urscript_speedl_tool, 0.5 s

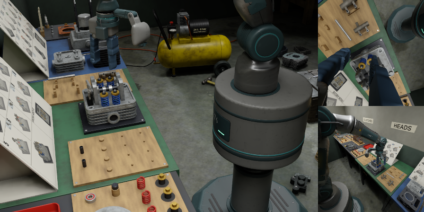R -173 499 1117, -2 100 0, 88 2 -47, 53. Base. Camera 635, -2 51 86, 100 4 0

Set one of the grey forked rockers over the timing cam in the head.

speedl(in_tool([0.115, -0.043, 0.097, -0.24, 0.08, -1.26]), a=5)
rq_move(105)
set_base([0.000, 0.000, 0.000])
